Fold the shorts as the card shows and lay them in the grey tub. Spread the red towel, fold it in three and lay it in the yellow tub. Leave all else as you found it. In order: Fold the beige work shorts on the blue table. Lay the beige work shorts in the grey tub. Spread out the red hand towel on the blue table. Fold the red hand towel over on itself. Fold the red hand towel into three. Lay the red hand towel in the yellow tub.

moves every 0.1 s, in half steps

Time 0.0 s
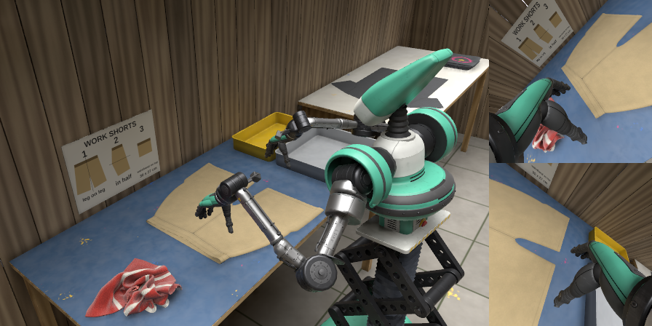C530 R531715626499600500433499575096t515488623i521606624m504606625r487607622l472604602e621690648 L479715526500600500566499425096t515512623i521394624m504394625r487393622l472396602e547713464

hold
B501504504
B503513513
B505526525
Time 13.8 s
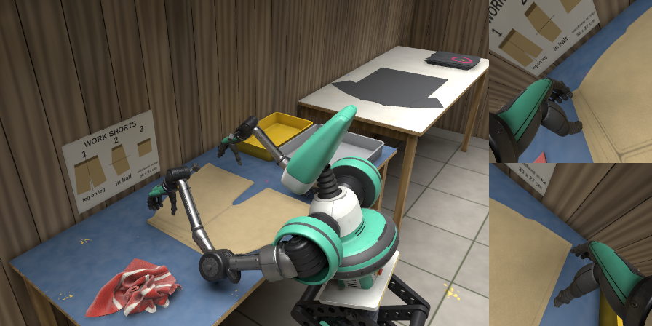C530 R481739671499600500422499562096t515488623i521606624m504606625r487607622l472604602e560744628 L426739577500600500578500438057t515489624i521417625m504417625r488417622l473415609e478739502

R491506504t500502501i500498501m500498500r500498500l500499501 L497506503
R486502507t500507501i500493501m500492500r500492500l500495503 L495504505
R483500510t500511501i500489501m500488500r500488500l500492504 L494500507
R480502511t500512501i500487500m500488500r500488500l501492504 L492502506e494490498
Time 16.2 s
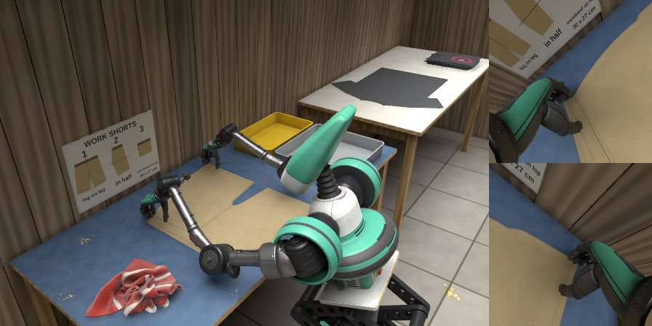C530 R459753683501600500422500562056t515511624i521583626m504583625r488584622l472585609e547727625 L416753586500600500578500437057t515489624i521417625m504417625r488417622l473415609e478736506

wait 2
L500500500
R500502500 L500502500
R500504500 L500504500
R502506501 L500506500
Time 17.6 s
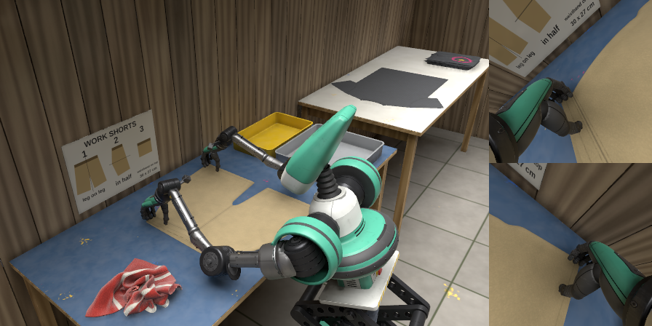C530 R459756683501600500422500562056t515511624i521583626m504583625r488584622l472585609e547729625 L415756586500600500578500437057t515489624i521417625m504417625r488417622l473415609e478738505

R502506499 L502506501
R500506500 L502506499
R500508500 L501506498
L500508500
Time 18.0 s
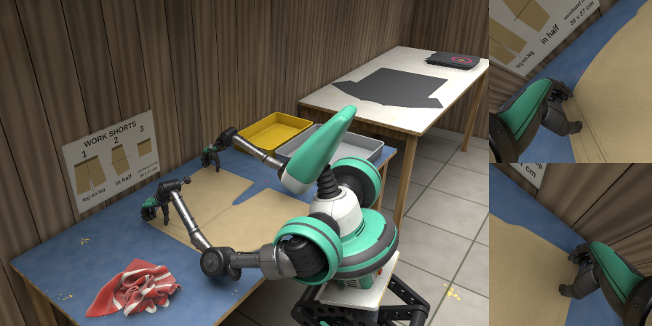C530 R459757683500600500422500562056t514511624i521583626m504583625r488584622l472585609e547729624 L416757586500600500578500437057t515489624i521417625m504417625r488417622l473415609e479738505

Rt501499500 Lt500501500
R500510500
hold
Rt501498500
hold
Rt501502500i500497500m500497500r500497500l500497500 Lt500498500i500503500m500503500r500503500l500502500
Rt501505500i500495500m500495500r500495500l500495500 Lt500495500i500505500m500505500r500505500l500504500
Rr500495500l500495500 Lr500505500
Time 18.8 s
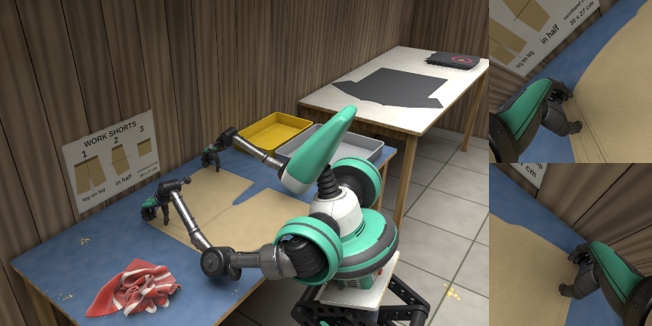C530 R459757683500600500422500562055t515512624i521582626m504582625r488582622l473584609e547729624 L416757586500600500578500437056t515488624i521418625m504418625r488418622l473416610e479738505

Ri500495500m500495500r500495500l500495500 Li500505500m500505500r500505500l500503500
Rt500505500i500495500m500495500r500495500l500495500 L498508499t501495500i500505500m500505500r500505500l500503500
Ri500495500m500495500r500495500l500495500 Li500505500r500505500l500503500
Ri500494500m500495500r500495500l500495500 Li500505500m500504500r500505500l500503500
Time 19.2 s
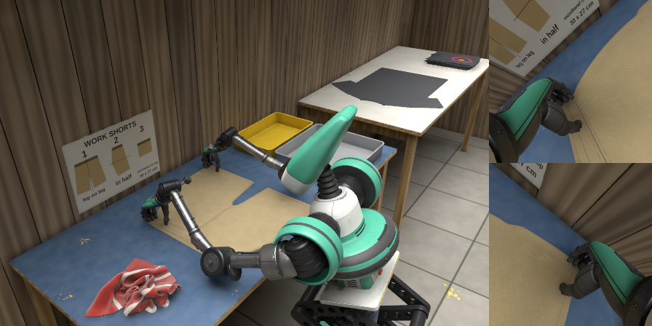C530 R459757683500600500421500562046t515514624i521576626m504575625r488575622l472576609e547730624 L416757586500600500578500437047t515487624i521425625m504424625r488425622l473421610e479738505

Rt500505500i500494500m500495500r500495500l500495500 Lt500495500i500504500m500504500r500505500l500503500
Ri500494500m500495500r500495500l500495500 Li500505500m500504500r500505500l500503500
Rt500506500i500494499m500495500r500495500l500495500 L498510501t500494500m500504500r500505500l500504500
Ri500494499m500496500r500495500l500495500 Li500505500m500504500r500505500l500504500
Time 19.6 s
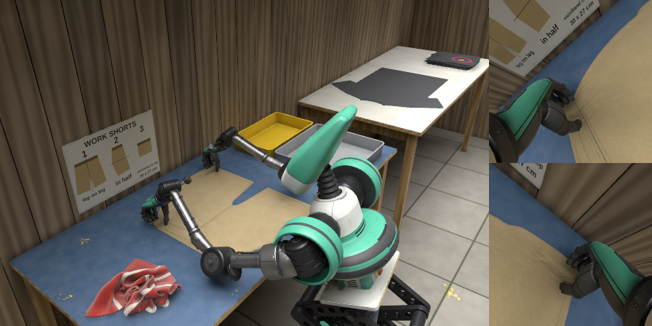C530 R459757683500600500422500562040t515515624i521570626m504570625r488570622l472571609e547730624 L416757586500600500578500437043t515486624i521429625m504428625r488431622l473424610e479738505

Rt500506500i500494500m500496500r500495500l500495500 Lt500494500i500505500m500504500r500505500l500504500
Rt500506500m500496500r500495500l500495500 L498508499t500493500i500505500m500504500r500505500l500504500
Rt500507500i500496500m500496500r500495500l500495500 Li500505500m500504500r500505500l500504500
Rt500507500i500494500m500496500r500495500l500495500 Lt500493500i500505500m500504501r500505500l500505500
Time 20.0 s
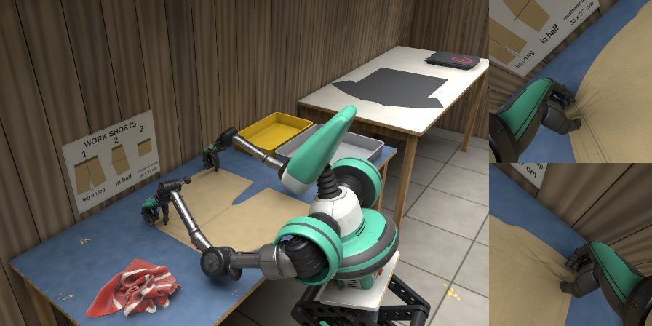C530 R459757683500600500422500562031t515518625i521564626m504564625r488563622l472564609e547729624 L416757586500600500578500437035t515483625i521434626m504433625r488437622l472430610e479738505

Rt500508500i500494500m500496500r500495500l500495500 L498510501t500492500i500506500m500504501r500505500l500505500
Rt500508500i500495500m500496501r500495500l500495500 Li500506500m500505500r500505500l500506500
Rt500509499i500494499m500496500r500495500l500495500 Lt500491500i500507500m500506500r500505500l500506500
Rt500509499i500494499m500495500r500495500l501495500 Lt500491499i500507499m500506499r500506500l500506500
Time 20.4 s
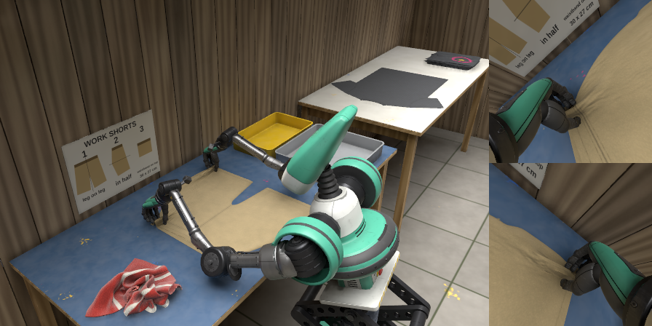C530 R459757683500600500422500562021t515523625i521558626m504560626r488557622l472558609e547729624 L416757586500600500578500437025t515479625i521440626m504439625r488443622l472437610e479738505

Rt500509500i500494500m500495500r500494500l501495500 L496510499t500495499i500507499m500505500r500506500l500506500
Rt500503500m500495500r500494500l500495500 Li500507499m500505500r500506500l500506500
Ri500495500m500495500r500494500l500495500 Lm500505500r500506500l500506500
R499512504i500494499m500495500l500496500 Li500506500m500505500l500506500
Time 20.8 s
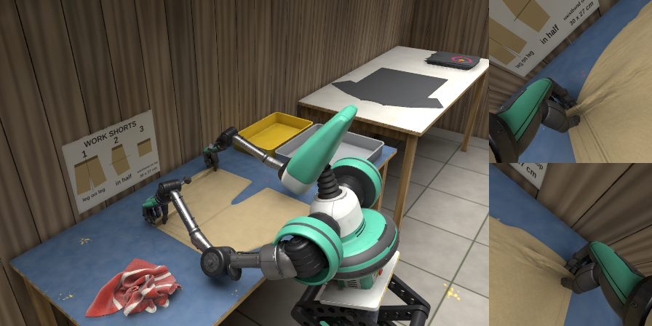C530 R459757683500600500422500562013t516525625i521553626m504554625r488550622l472552609e547729624 L416757586500600500578500437016t515476625i521447625m504445625r488451622l472444610e479738505

Ri500494498m500495500 Li500505500m500505500l501506500
Rm500494499 Li500505499m500505500l501505499
Rt500514497i499496498m500498498 Li500504499m500505500
R499510502t502529491i498489495m500496497 Lt500487498i499505498m500502499
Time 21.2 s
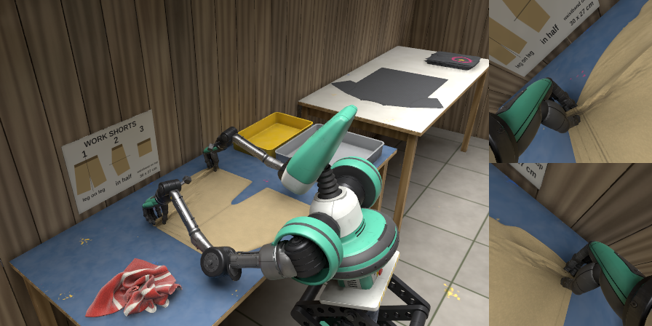C530 R459757683500600500422500562007t516525625i521548624m504548625r488547622l472549609e547729624 L416757586500600500578500437010t515476624i521453625m504451625r488453622l473451609e479738505

Rt504542482i498482491m501493495 L498510499t502471492i498512495m500505497
Rt504540481i499480490 Lt504459483i497519490m501508494
Ri500478489m501493496 Lt505459481i497520489m501509495
R499510502t504538481m500492496 Lt504460481m500510495
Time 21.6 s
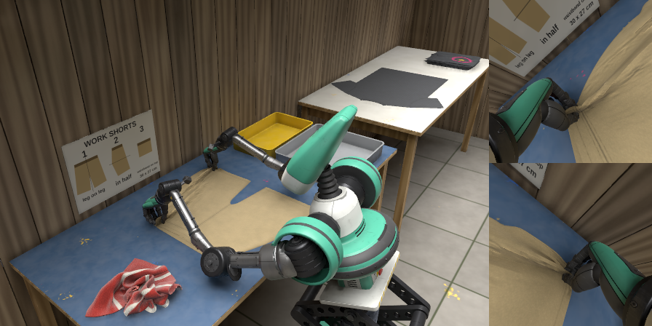C530 R459757683500600500422500562000t517533624i520548625m506547624r488547622l472549609e547730624 L416757586500600500578500437002t516470624i522453624m507453624r488453622l473451609e479739505

Rt503539480i498477488m499491496
Lt504459481
R499512502 Lt504459480i497521488m497511494
Rt503540479m497490495
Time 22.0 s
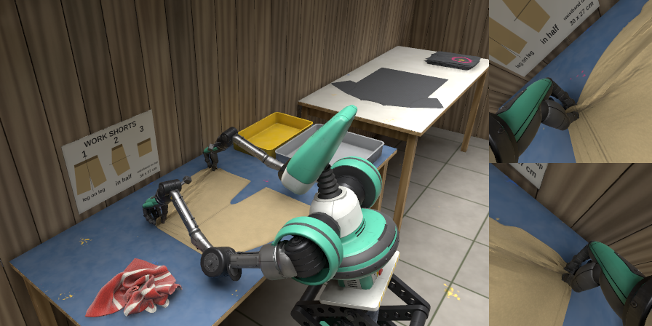C530 R459757683500600500422500562000t517533624i521547625m508547624r488547622l472549609e547730624 L416757586500600500578500437002t516469624i521452625m507452625r488453622l473451609e479739505

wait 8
L496508499
hold
R499510502
hold
hold
R499512502 L496510499
hold
hold
hold
hold
hold
R502502499 L498504499
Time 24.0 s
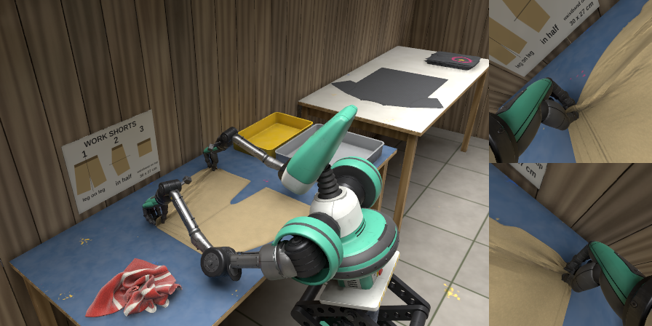C530 R459757683500600500422500562000t517533624i521547625m508547625r488547622l472549609e547730624 L416757586500600500578500437002t516468624i521452625m506452625r488453622l473451609e479739505

R505490497 L498500499500500500500
R507478496500502500500 L499492498m499512494
R510466492 L502486494501498502500
R514460487501500502500 L504482493
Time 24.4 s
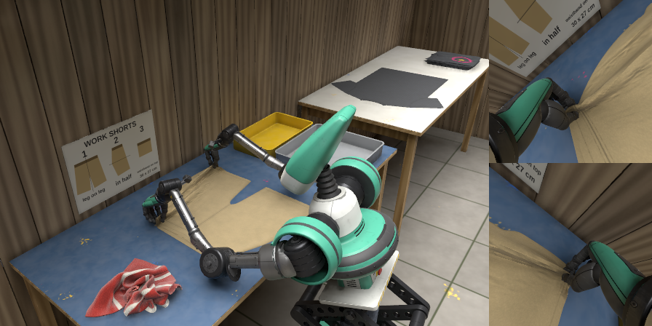C530 R461752682500600500422500563000t517533624i521547625m508547625r488547622l472549609e548731625 L416755585499600501578501438001t516468624i521452625m505453625r488453622l473451609e478739505

R517458484 L506480493501500502500
R519458484501500502500 L508478494501500502500
R521456483501500502500 L508480494503500503500i497523488
R524456479501500502500 L508482492
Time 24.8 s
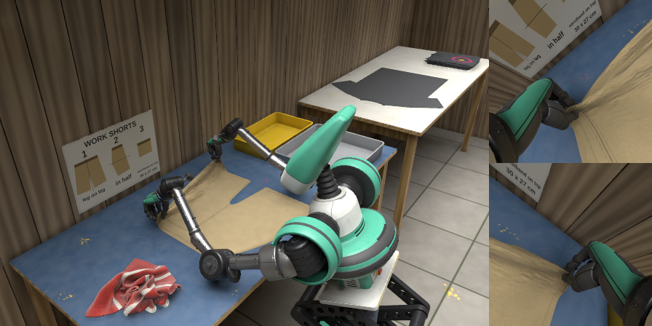C530 R465742678497600502422497563000t517533624i521548625m508547625r488547622l472549609e550734626 L418750584497600502578504438001t516468624i521451625m504453625r488453622l473451609e478739503

R525458478503500503500 L509482490501500502500
R525464478503500503500 L511484490501500502500t505459480
R525466478503500503500 L510486492501500502500
R524470479501498502500 L510488492501500502500
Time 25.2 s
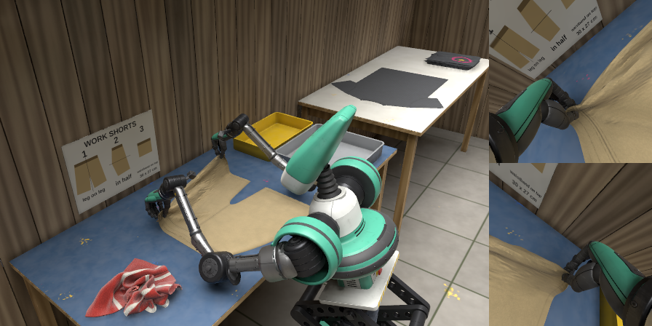C530 R470734674495600505423493563000t517533624i521548625m508547625r488547622l472549609e553737627 L420747583495600503578506438001t516468624i521452625m504452626r488453622l473451609e478740501

R522472481501498502500 L508490492
R519476482501500502500 L506490493502500501500
R514482485501500502500 L505492495
R508490494 L505496497502500501500
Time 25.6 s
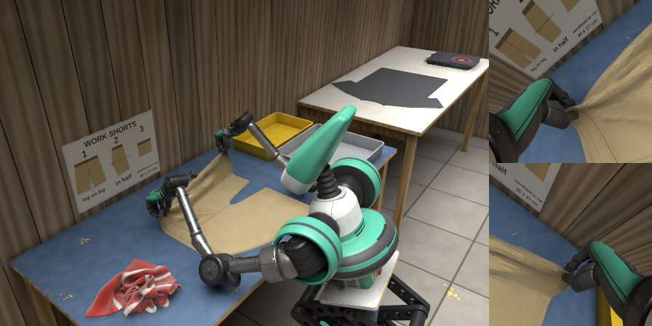C530 R474730670492600506422490562000t517533624i521548625m508547625r488547622l472549609e555739627 L421745581494600505578507438001t516468624i521452625m504452626r488453622l473451609e478741500

hold
L500500500
hold
hold
